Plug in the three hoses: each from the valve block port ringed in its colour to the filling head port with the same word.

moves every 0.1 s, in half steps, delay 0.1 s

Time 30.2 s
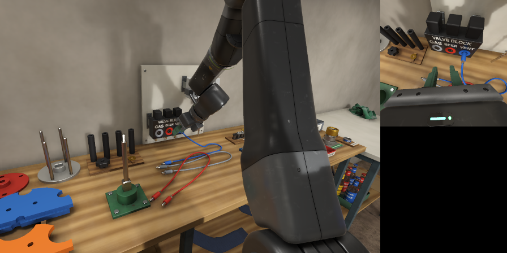C523 R494583434448574543564499577030e527471345

R488502453497460497500
R489502455498462495500
R489502455498464495500
R489502455498462495500
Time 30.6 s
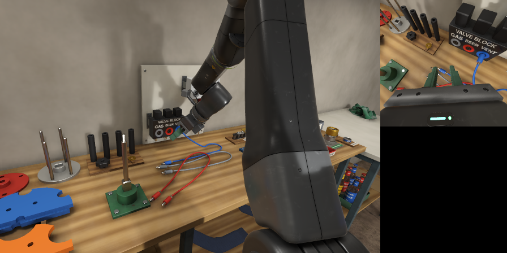C523 R492584425441577525539499592030e528471345

R490504458498462495500
R492506459498462493500
R492504459498462493500
R490504458500462496500
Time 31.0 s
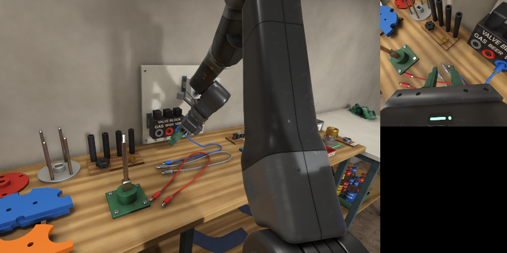C523 R490585416440580508512500599030e528471345

R492504459500462496500
R492506459500462494500
R492506459500464494500
R492506459502464494500
